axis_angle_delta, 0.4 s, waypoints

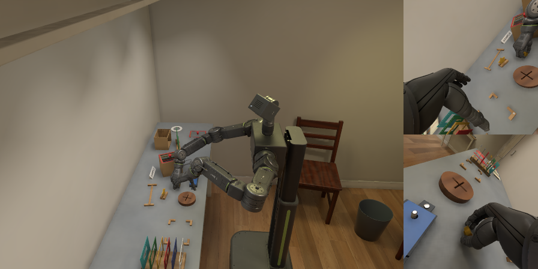R 582 -9 877, 0 0 -100, 17 99 0, 22, tips 13 21 105, 20 55 106, 5 56 105, -8 34 55, -18 33 49. L 481 291 1128, 0 0 -100, -98 20 0, 81, tips 13 10 103, 18 -89 104, 3 -90 105, -11 -90 102, -24 -88 86. Base. Camera 279 1374 2079, 9 -86 -50, -100 -9 -2

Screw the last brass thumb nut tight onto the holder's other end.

right position: -0.1 0.0 0.0; gripper: 5.0; thumb: 0.0 -1.3 -0.1; index: 0.0 1.6 -0.1; middle: 0.0 1.4 0.0; ring: 0.0 0.0 0.1; little: 0.0 0.0 0.0
left position: 0.0 0.0 0.0; rotation: 0.42 -0.10 0.90 0.4
base: 0.0 0.0 0.0
